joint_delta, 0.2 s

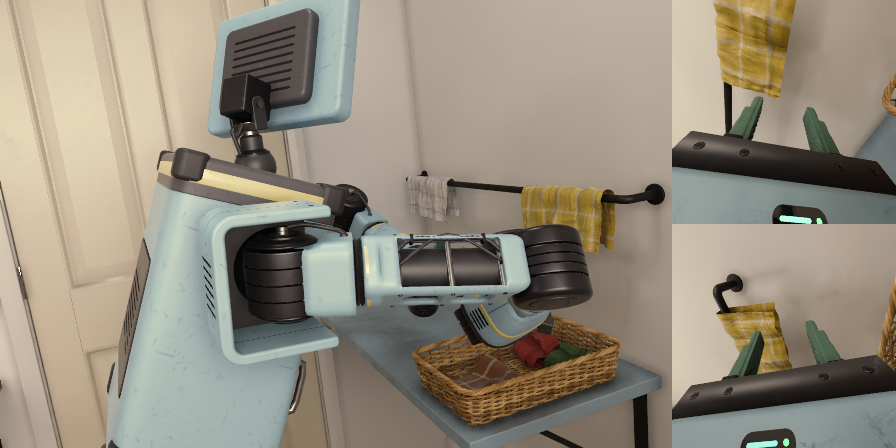R joints 108 23 -121 100 -24 -91 32, 638 -110 1023, 98 -3 21, 21 0 -98, 57. L joints 111 18 -125 99 -22 -90 35, 635 79 1023, 98 -4 21, 21 0 -98, 55. Torso joints 445. Base. Camera -113 -889 1352, 35 92 -17, 92 -37 -13

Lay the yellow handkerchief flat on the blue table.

R487481486450443481525500 L466498514449423497506500 B500500500
